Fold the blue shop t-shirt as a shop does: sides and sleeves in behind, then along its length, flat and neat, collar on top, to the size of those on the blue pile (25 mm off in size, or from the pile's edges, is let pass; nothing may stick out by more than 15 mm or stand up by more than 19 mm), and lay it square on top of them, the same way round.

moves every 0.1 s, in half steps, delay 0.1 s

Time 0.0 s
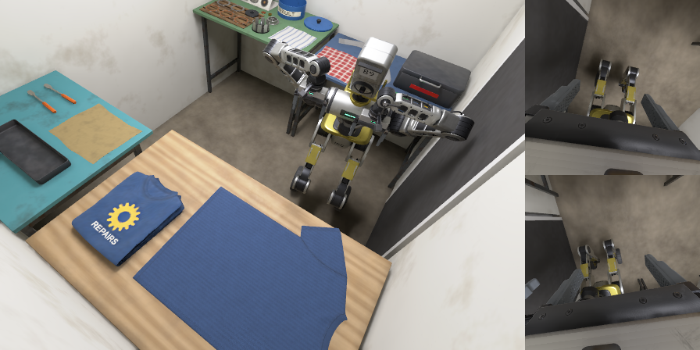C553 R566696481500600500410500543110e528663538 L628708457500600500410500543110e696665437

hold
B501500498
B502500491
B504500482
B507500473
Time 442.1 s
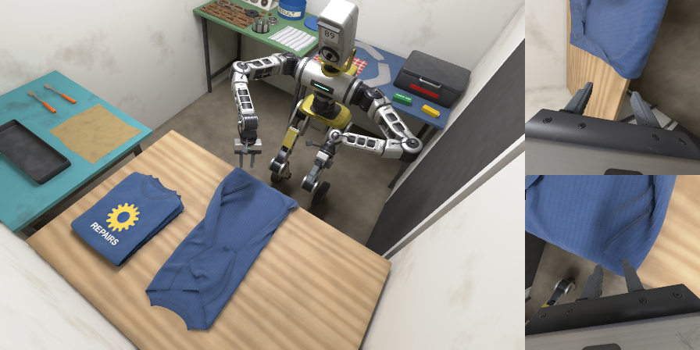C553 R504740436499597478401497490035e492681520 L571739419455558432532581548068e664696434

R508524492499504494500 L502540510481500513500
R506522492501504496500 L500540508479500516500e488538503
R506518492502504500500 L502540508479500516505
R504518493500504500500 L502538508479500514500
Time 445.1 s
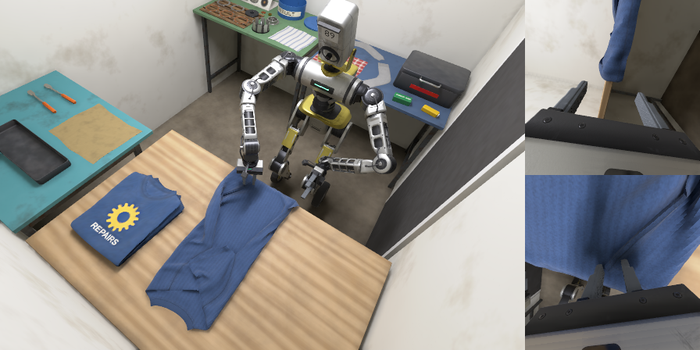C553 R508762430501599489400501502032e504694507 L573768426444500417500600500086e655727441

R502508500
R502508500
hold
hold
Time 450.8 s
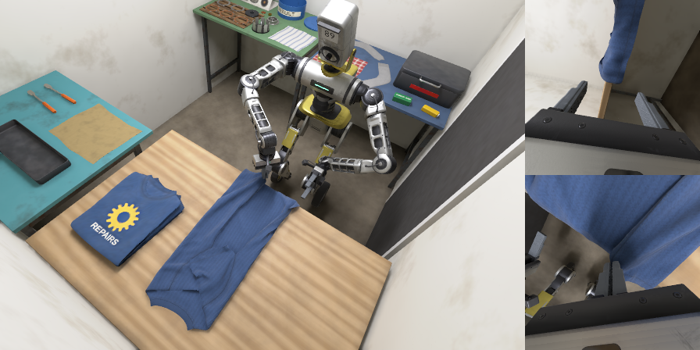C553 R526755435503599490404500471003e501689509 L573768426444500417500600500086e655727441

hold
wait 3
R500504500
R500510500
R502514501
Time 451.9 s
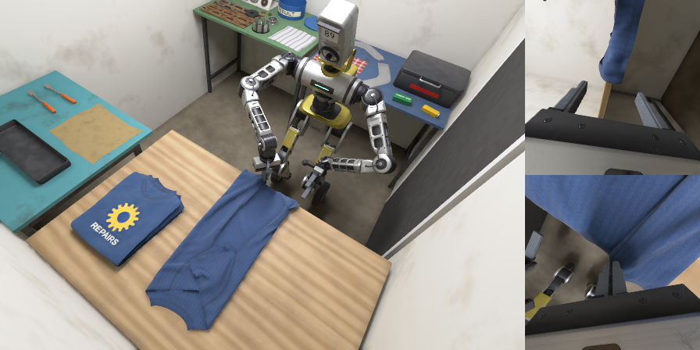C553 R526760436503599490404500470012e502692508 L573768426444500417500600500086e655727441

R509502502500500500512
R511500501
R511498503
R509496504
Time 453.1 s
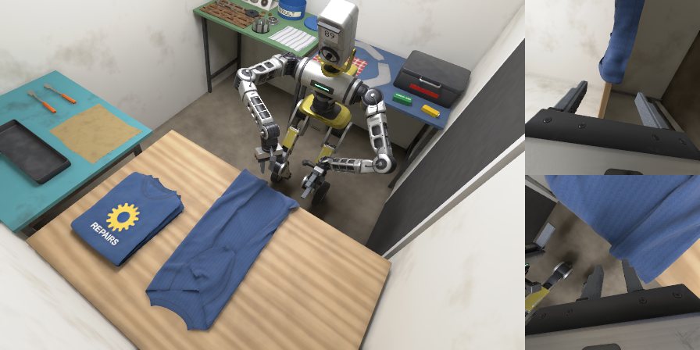C553 R526748440501599484407495462037e497684513 L573768426444500417500600500086e655727441

R467478531499486519503
R468478531499486519500
R468478531497486521504e484470529
R468478531497486521500e485470531
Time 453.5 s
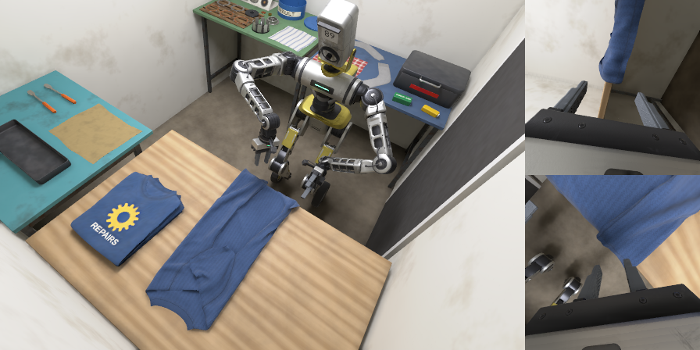C553 R519743446489598481414481453044e493679519 L573768426444500417500600500086e655727441

R468478531497486519503e484476533
R468478531497486519500e485476532
R467476533497486521503
R468476531497486521500
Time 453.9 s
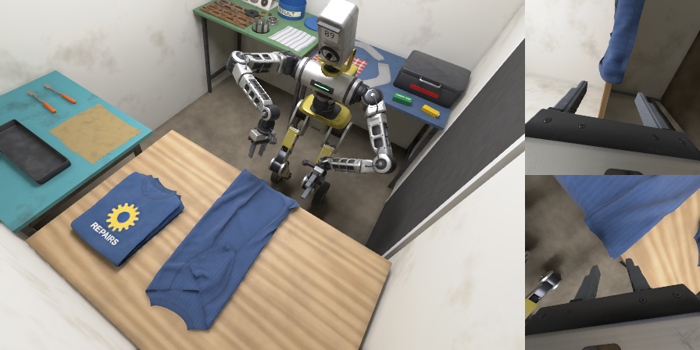C553 R511737454475593475425465444050e488672528 L573768426444500417500600500086e655727441

R468480531497486519500
R467488527492486518500
R465496525488486517504
R467500525484488516500
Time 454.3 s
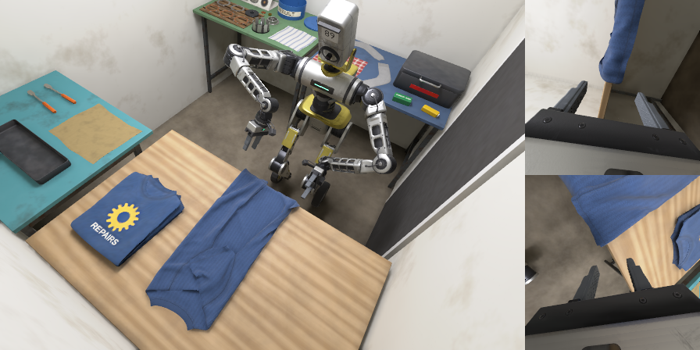C553 R505734459466588467436453440054e485670534 L573768426444500417500600500086e655727441

R467500525483488515500
R467500523483486515500
R467500523483486515504
R467500525484486516500
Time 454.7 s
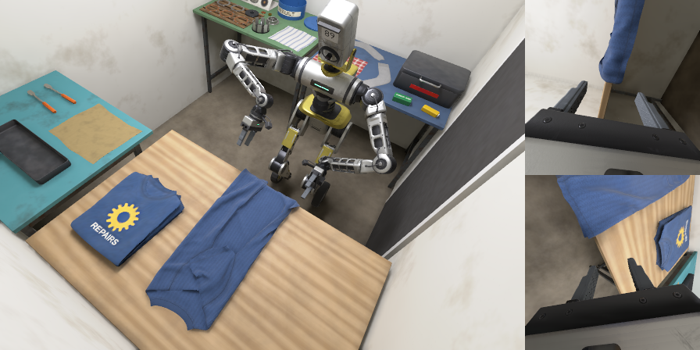C553 R497734464461579452448438441058e480672546 L573768426444500417500600500086e655727441

R467500525484486516500e488514559
R467502525483488515500
R468500522485488514500
R481500513492492510500
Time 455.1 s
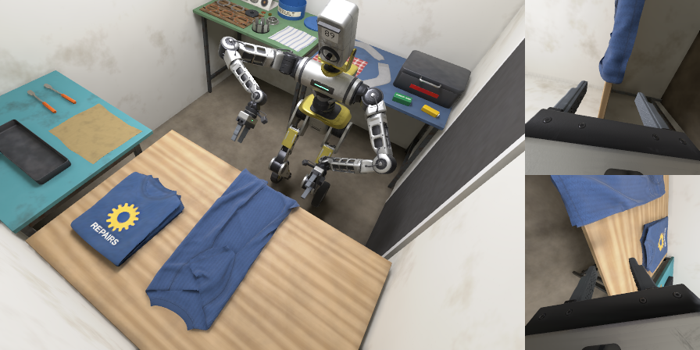C553 R489734470458566437463424446058e476677563 L573768426444500417500600500086e655727441

R495500503497498503503
hold
hold
hold
hold
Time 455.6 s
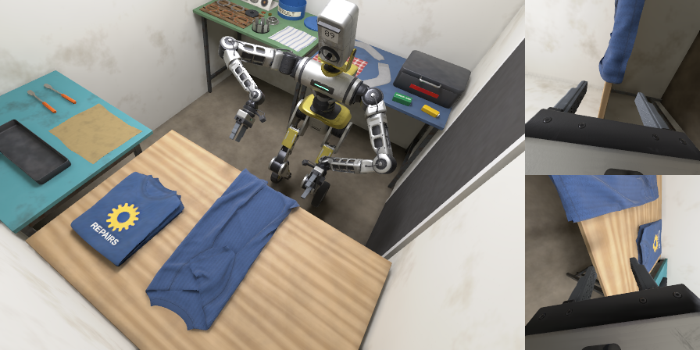C553 R488734470457564436464423447061e475678564 L573768426444500417500600500086e655727441

L490500484
L478500468e484492492
L474500461500498500500e481490490
L474500461e484492494
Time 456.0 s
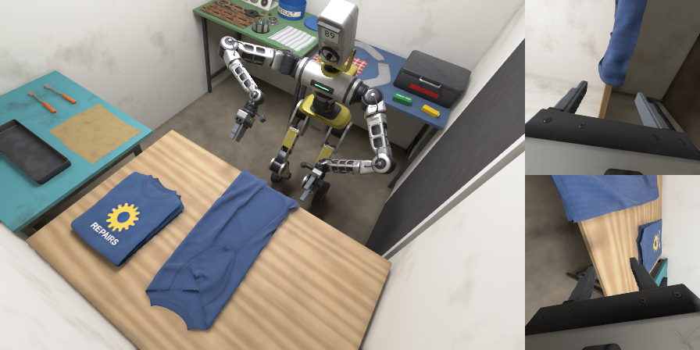C553 R488734470457564436464423447061e475678564 L570768421444500417500600500086e653726440

L476498461e486492495
L476500463
L478500468
L481498474
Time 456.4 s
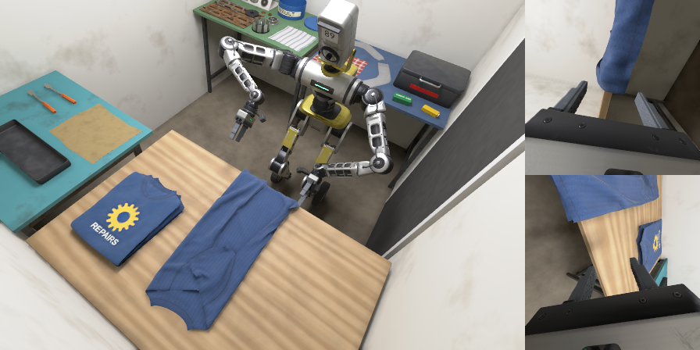C553 R488734470457564436464423447061e475678564 L565768413445500416500600500086e650725439

L484498475
L484498475
L482498476
L484498477500500500497
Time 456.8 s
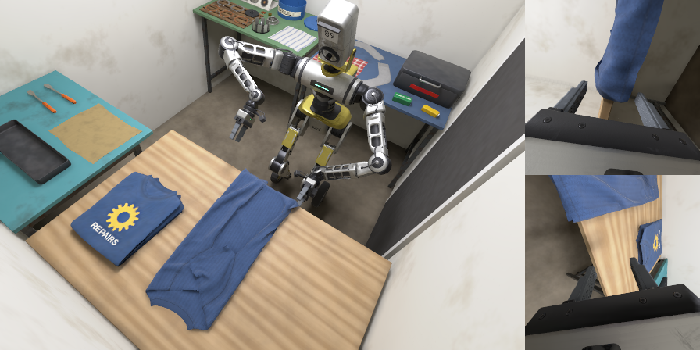C553 R488734470457564436464423447061e475678564 L561768407445500417500600500086e648724438

L491494488
L498490499500500500497
L500488502
L502488501500500500497e501490496
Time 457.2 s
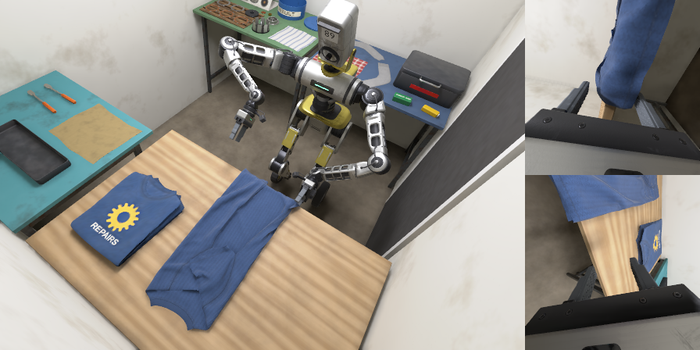C553 R488734470457564436464423447061e475678564 L560766405445500417500600500080e647723438

L505490505e503490495
L507494511500500500497
L507496513
L509496510500500500497
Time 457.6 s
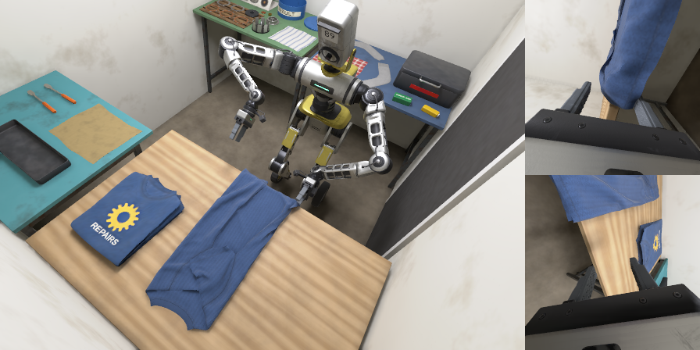C553 R488734470457564436464423447061e475678564 L561764406445500417500600500074e648722437

L509496510
L509494510500500500497
L507494511
L506494509500500500495
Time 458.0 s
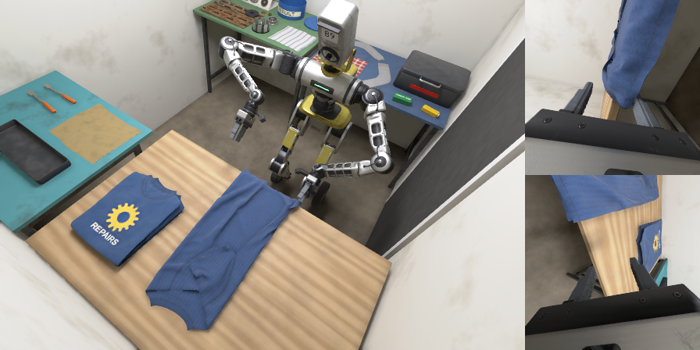C553 R488734470457564436464423447061e475678564 L563763409445500417500600500068e650722437

L506494509
L506492509500500500495
L506492507
L504492507500500500494
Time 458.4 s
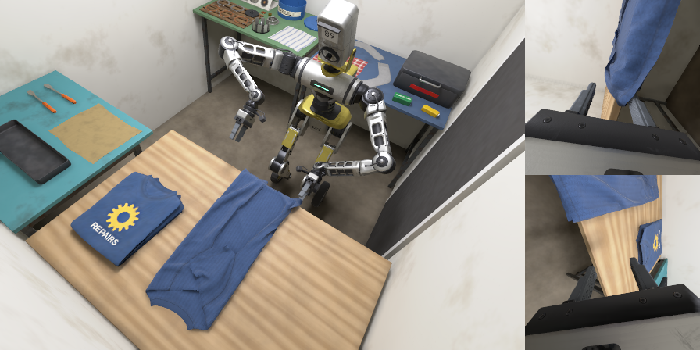C553 R488734470457564436464423447061e475678564 L564762411445500417500600500058e651722437

L503492505
L501492504500500500494
L500492502
L502492501
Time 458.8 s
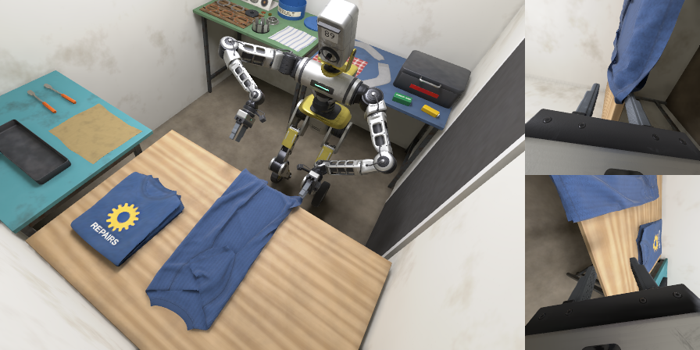C553 R488734470457564436464423447061e475678564 L564760412445500417500600500046e652721437

hold
hold
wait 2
L497502495
L491502490498500500497
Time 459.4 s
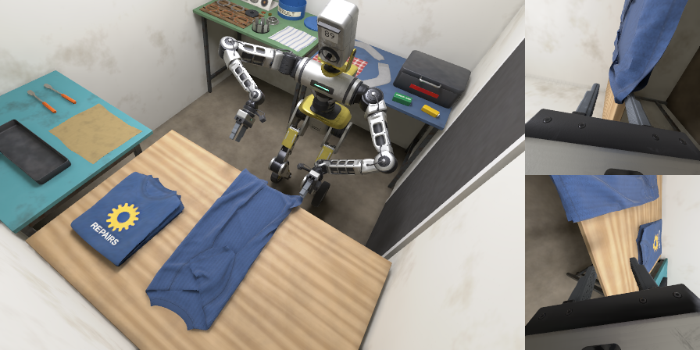C553 R488734470457564436464423447061e475678564 L564759412445500417500600500046e652721437

L491502488
L491504490500502500491
L494506493
L498506499500500500490
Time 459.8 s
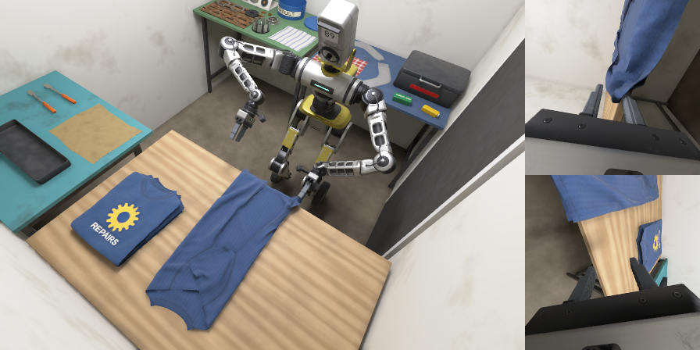C553 R488734470457564436464423447061e475678564 L563760409444500417500600500034e651721437

L500508500e494500500
L500508500500500500492e494498500
L500506500
L502508500500500500492
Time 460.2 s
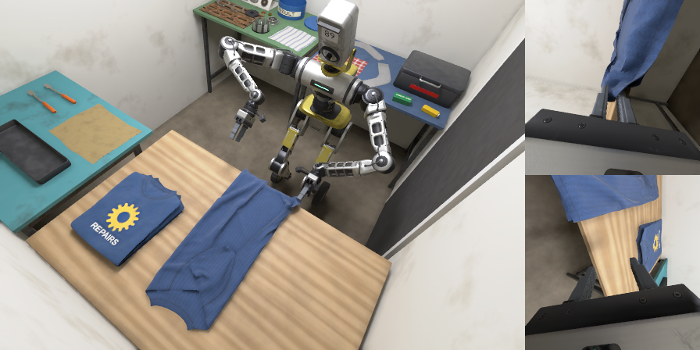C553 R488734470457564436464423447061e475678564 L563761409444500417500600500016e650721437

L502506500
L500506500500500500495
L498504500
L500504500
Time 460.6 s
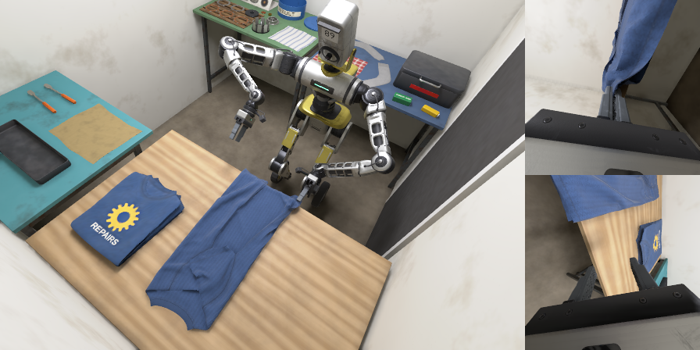C553 R488734470457564436464423447061e475678564 L563763409444500417500600500003e650722437

hold
hold
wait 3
L507494502496500493500
L516486504492500484500
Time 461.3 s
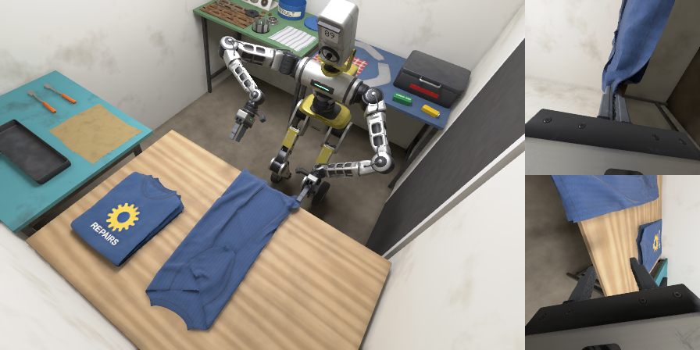C553 R488734470457564436464423447061e475678564 L563763409444500417500600500003e650722437

L519484503491500480500
L519484503491500480500
L519484503489500482500
L516482504489500480500
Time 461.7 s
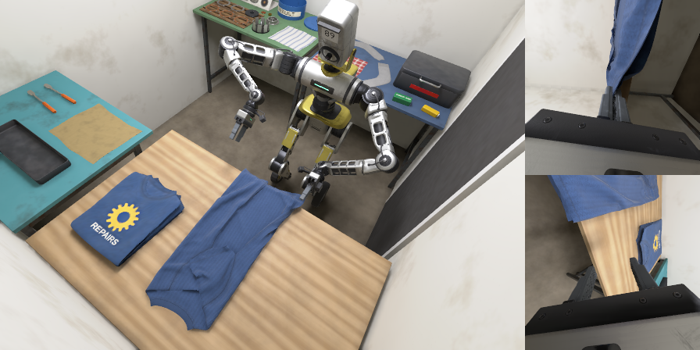C553 R488734470457564436464423447061e475678564 L567760410444503417514599494003e654718436

L506480507485500475500e502476491
L496476507483502471500
L490474509480502470500
L492474508480502470500
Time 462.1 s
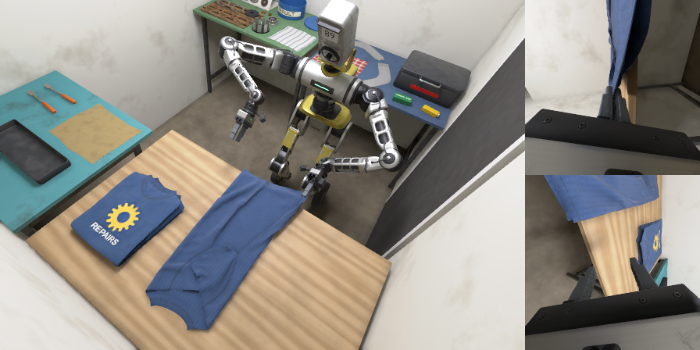C553 R488734470457564436464423447061e475678564 L568755412444504417534592482003e654713435

L490474509480502470500
L490472509480502468500
L490472509482502467500e484472492
L490474509482502469500e482472492
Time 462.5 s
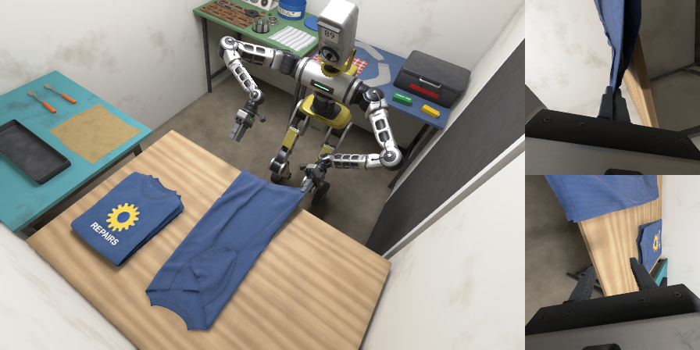C553 R488734470457564436464423447061e475678564 L566749414444506417555578469003e652708433

L486480510480502470500e474478494
L481488513480502470500
L477490516480502470500
L477488516480502470500
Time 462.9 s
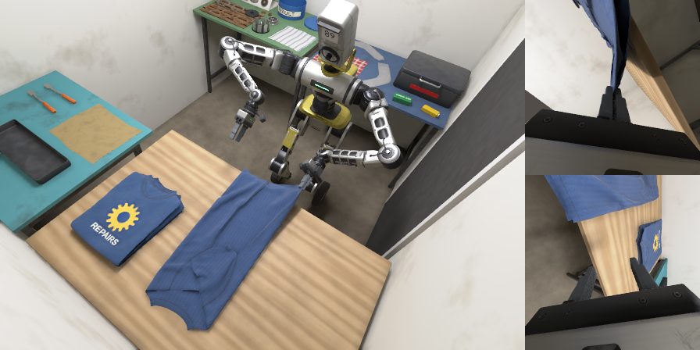C553 R488734470457564436464423447061e475678564 L562745416445508417570558459003e646704432

L477490516481502472500
L477490516481504472500
L477490516480504470500
L477490516480504470500
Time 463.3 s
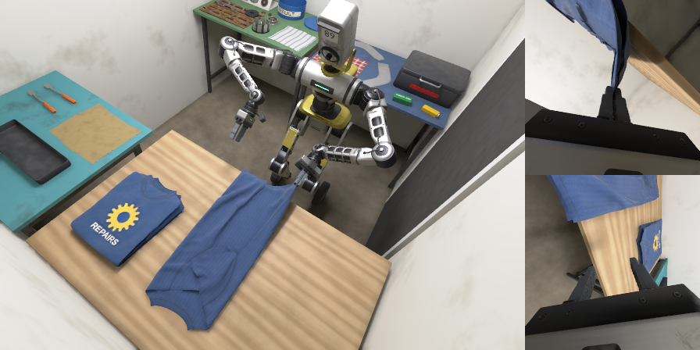C553 R488734470457564436464423447061e475678564 L557743419445508417579538451003e640702431

L479490516478502470500
L479490516478502470500
L475496516481502472500e470498503
L476506518480504470500e469510508
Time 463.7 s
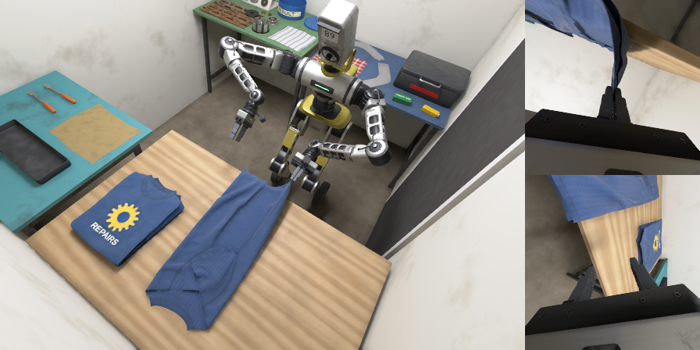C553 R488734470457564436464423447061e475678564 L553741422445508417583511446003e633699431

L476512518478504470500e463502507
L476512518478504470500e457500511
L476510518480504470500e464506511
L476512518480502470500e471512509
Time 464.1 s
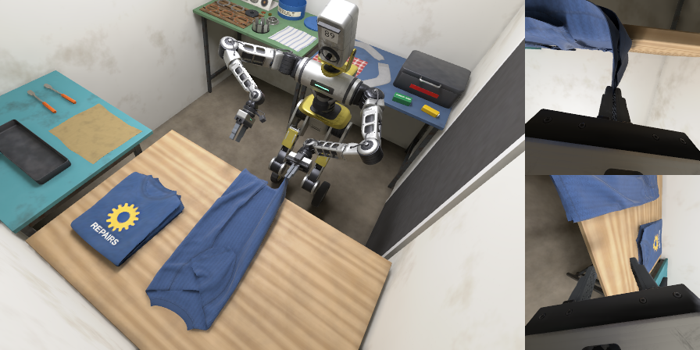C553 R488734470457564436464423447061e475678564 L546743427444508417580480444003e623700433

L475512516478502470500e466512513
L477508516481504472500e466500513
L486506512487504483500e477494508
Le492496502
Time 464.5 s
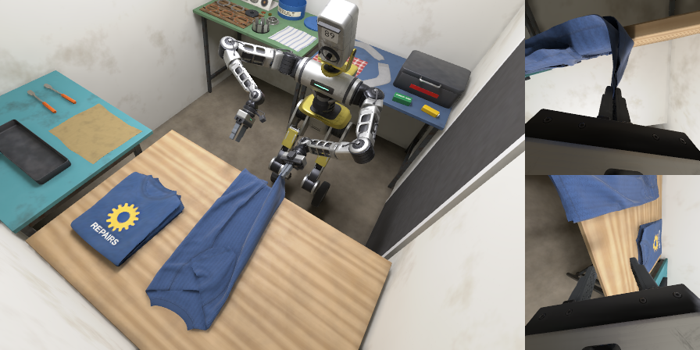C553 R488734470457564436464423447061e475678564 L542745430445509417573457447003e617701435

L500500500500500500500
hold
hold
hold
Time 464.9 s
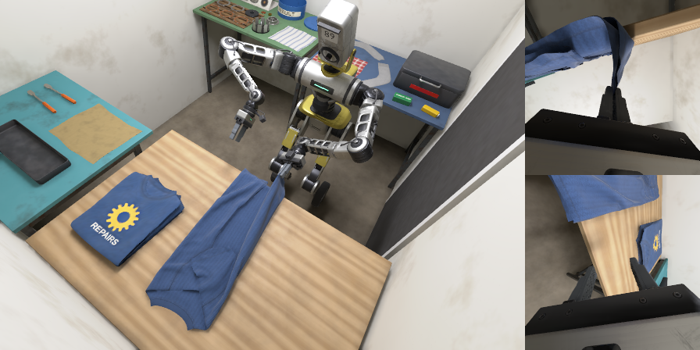C553 R488734470457564436464423447061e475678564 L541745430445509417572455447003e616701435

hold
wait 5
L492510502493500489500
L484518502487502481500e485512508
L480520503484502477500e486522510
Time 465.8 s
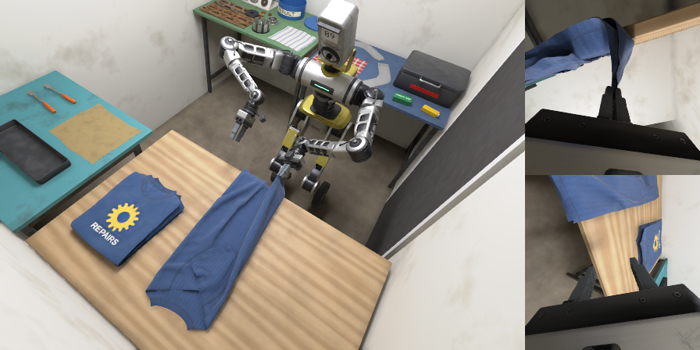C553 R488734470457564436464423447061e475678564 L540747430445509417569450449003e615701436

L480520503484502477500e484518510
L481520505484502477500e476508512
L483522504484502479500
L484520504487502481500e484512510
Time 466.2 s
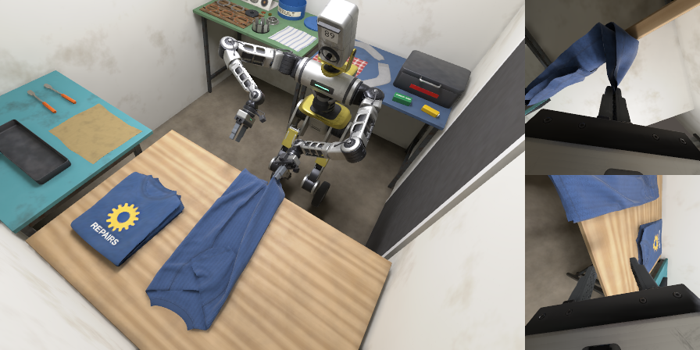C553 R488734470457564436464423447061e475678564 L535752431445508417557431456003e610705439

L486520503487502481500e494520508
L488518503487504481500e492516508
L488518503487504481500e488510509
L488518503487502481500e490514509
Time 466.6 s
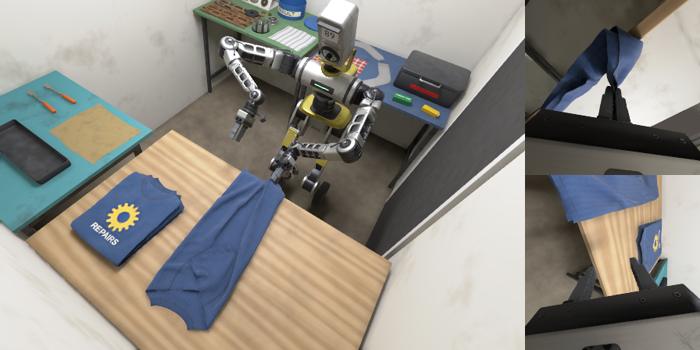C553 R488734470457564436464423447061e475678564 L533755431445509417547421461003e608707440

L488518503487502483500e496518507
L492512502493502489500e501516504
Le500506502
hold
